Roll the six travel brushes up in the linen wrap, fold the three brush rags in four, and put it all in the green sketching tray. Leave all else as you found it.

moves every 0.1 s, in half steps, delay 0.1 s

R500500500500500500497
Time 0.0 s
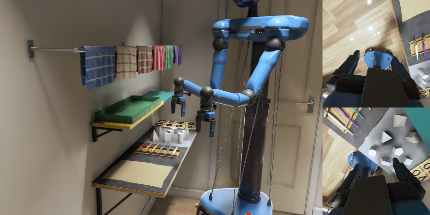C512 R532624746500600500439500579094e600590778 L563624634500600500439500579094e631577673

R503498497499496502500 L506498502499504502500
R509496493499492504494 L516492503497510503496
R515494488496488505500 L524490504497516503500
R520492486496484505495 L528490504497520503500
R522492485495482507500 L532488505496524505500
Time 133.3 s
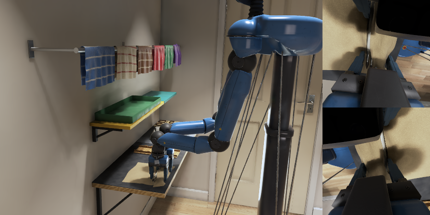C512 R506675624497599490404500527064e586604643 L499675599503599510596500473065e565605553

R499500502 L498500499
R499500502500500500496 L498500499499500502497
hold
R500500500
R500500500500500500496 L500500500500500500496
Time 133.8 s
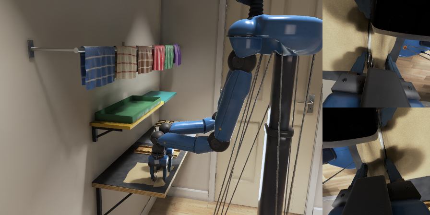C512 R506675624497599490404500527057e585604643 L499675599503599510596500473057e565605553

hold
R498500499500500500496 L497500501500500500495
hold
hold
R500502500500500500495 L500500500500500500495
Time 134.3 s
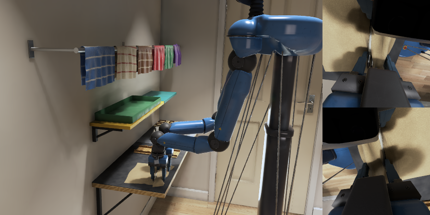C512 R506674624497599490404500527050e585604643 L499675599503599510596500473051e565605553

L500500500500500500495
R499504502
L497500501
hold
hold
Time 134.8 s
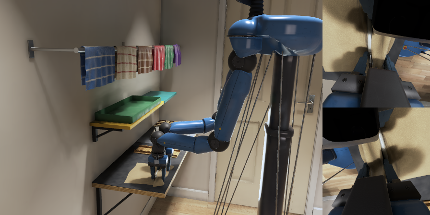C512 R506674624497599490404500527046e585604643 L498675599503599510596500474048e565605553

hold
hold
R500500500
hold
hold
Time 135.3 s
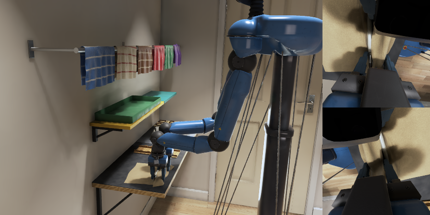C512 R506674624497599490404500527046e585604643 L498675599503599510596500474048e565605553

hold
hold
R500500500
hold
hold
R500502500500500500503
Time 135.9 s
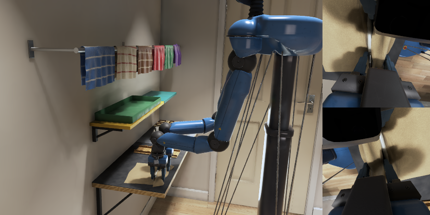C512 R506674624497599490404500527046e585604643 L498675599503599510596500474048e565605553

R500504500500500500505 L500500500500500500503
hold
R499502502500500500508 L500498500501502498505
hold
L500498500502500501503
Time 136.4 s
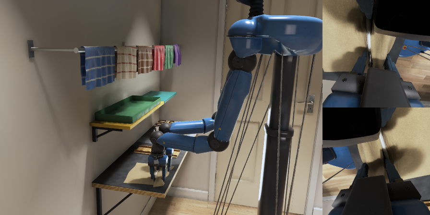C512 R506675624497599490404500527054e585604643 L498675599503599510596499473053e565605553

L500498500
R500498500502500501503 L500498500
R500494500 L500494500
R500490500 L500490500
R500484500 L501484498
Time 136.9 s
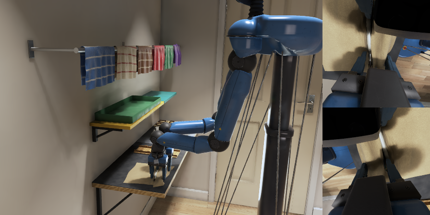C512 R505674624497599490404500527057e585604643 L498674599503599511596500473056e565605553

R500478500 L501476498
R500476500 L500472500
R502474501 L500472500500500500503
R501474503 L499472497
R501474503 L499472496
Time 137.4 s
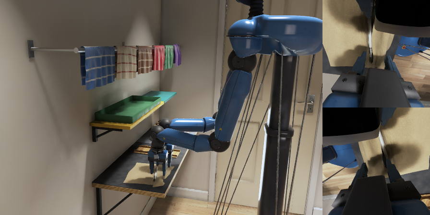C512 R506667625497599490404499527057e586604644 L498666598503599511596500473059e566605552

R502474507498500506500 L498474493504500506496
R504474514497500514496 L496474486509502512494
R505472521498498525500 L495474479514502520500
R506472524497498531494 L494472476517500523500
R507476522498498529500 L495476477517500523496
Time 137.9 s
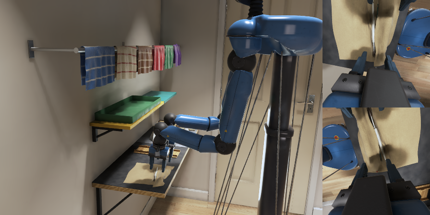C512 R506660628483598488404487526057e593606645 L497660595492598519595513473053e571606548

R506480519498500523500 L494482481514502520500
R502490511498500512500 L495490490
L496498499501500503500
hold
hold
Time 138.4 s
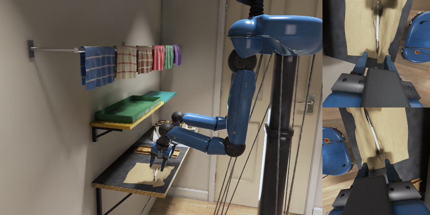C512 R507657632470594487407474526051e604607647 L496656592481594527593526474050e580607544

hold
L503498499
hold
hold
hold
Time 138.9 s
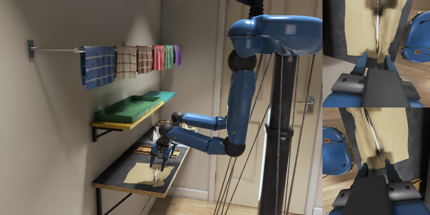C512 R507657632470595487407474526051e604607647 L496656592481594527593526474050e580607544

R491506501504500501487 L492508506499498504487
R480512501507502505475 L482514508497498508475
R474514501509504505500 L477520511495498509500
R471516503511504506462 L474522514492498510462
R469520504513502507500 L471524515494496511500
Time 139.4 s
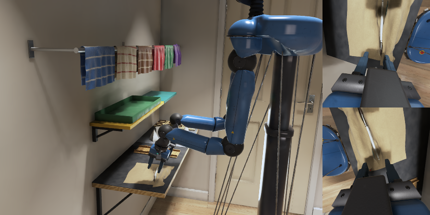C512 R503659632467594493408470526051e602607647 L492660594476594524592530475038e578607545

R469520504513502507460 L470524513494496511469
R471520504511504506500 L473524511494498511500
R471520504511504506500 L474524512494498511500
R471522504509502505460 L476522513494496511500
R471524503507502505500 L477522511495496509500
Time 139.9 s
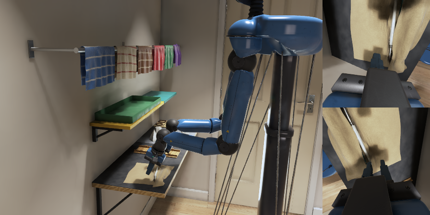C512 R494666633462592504411462525018e596606645 L484667597466592517589538475000e574607547

R473526503508504503500 L480524510495498507500
R475528504508504503500 L480522508496498505500
R478522503506502502500 L483518507496498505500
R484516503506500502500 L487512506496498505500
R493508502 L495506502
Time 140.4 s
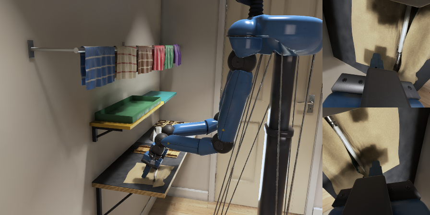C512 R487672634460591511412458524000e588605643 L479673600460591512588542475000e569606551

hold
hold
R500500500
hold
hold
R500500500 L500502500
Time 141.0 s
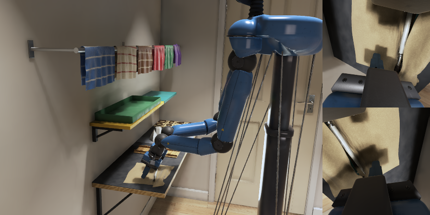C512 R487673634459591511413458524000e587604643 L478673600459591511587542476000e569606551

R500502500 L500504500
R500504500
R500504500 L500504500
R500504500500502500500 L500504500
R500506500 L500504500
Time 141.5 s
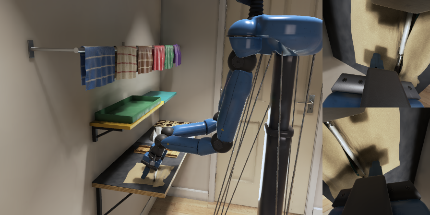C512 R486674634459591511413458524000e587604643 L478674600459591511587542476000e568606551

R500506500 L500504500
R502504501 L500506500
R502504501
R500506500 L503508499
R500508500498500499500
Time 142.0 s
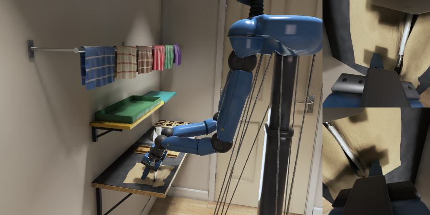C512 R486675634459590512413457525000e587604643 L478675600459591511587542476000e568606552

R500500500500500500500 L500500500
hold
hold
hold
hold
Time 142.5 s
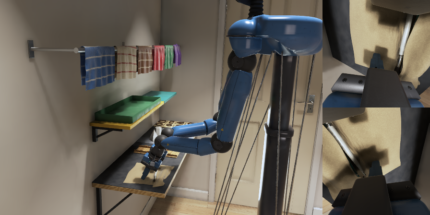C512 R486675634459590512413457525000e587604643 L478675600459591511587542476000e568606551

hold
hold
hold
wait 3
R500502500 L501502498
hold
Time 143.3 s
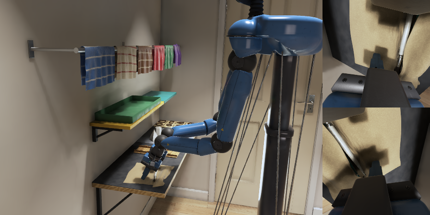C512 R486675634459590512413457525000e587604643 L478675600459591511587542476000e568606551

R500502500498500499500
L500504500
R499504502 L497504501
R497504503 L496504501
R492504504 L491504501
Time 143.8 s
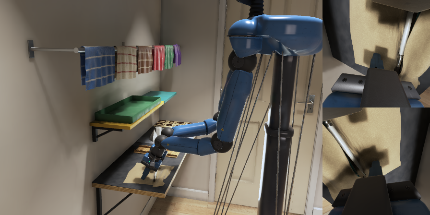C512 R486675634459591511413458525000e587604643 L478675600459591511587542476000e568606552

R488504504 L488504504
R486504504 L483504505
R483504505 L481504506
R481504506 L479504505
R481504506 L479504505
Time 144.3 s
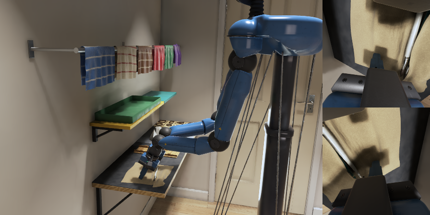C512 R483675635459591511413458525000e584603643 L474675601459591511587542476000e565605553

R481504506 L477504505
R481504506 L477504505
R481504506 L478504507
R483504505 L481504506
R485504505 L482504504
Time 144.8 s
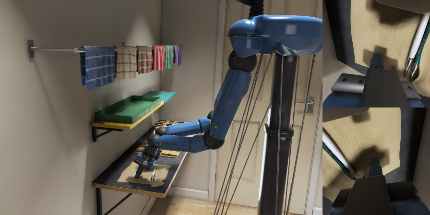C512 R478675637459591511413458525000e579602643 L469675603459591511587542476000e560603556

R488504504 L484504503
R490504503 L490504503
R493502502 L493502502
R497498501 L496498501
R501492503 L498492499
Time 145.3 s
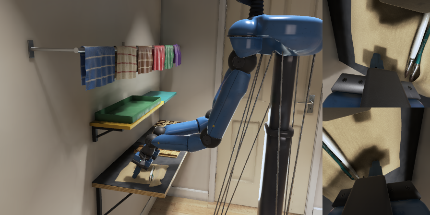C512 R476675637459591511413458525000e576601642 L466675603459591511587542476000e557602558

R503486503 L501484498
R504482501 L503482497
hold
hold
R500500500
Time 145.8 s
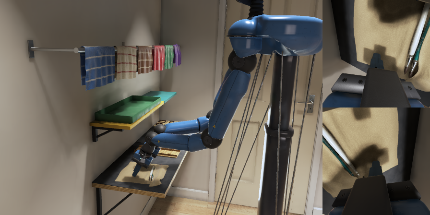C512 R476672638459591511413458525000e577601643 L466672603459591511587542476000e558603557

hold
hold
R500504500 L500502500
R500508500 L500506500
R498510499502500501500 L499510502
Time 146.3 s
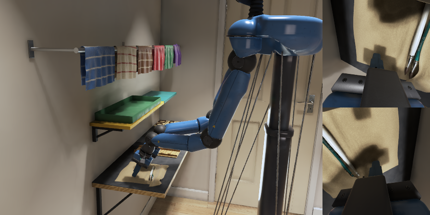C512 R476673638459591511413458525000e577601643 L466673603459591511587542476000e558603557

R498510499 L499510502
R498510499 L499510502
R498506499 L497506501
R496502501 L495502502
R493502502 L493502502
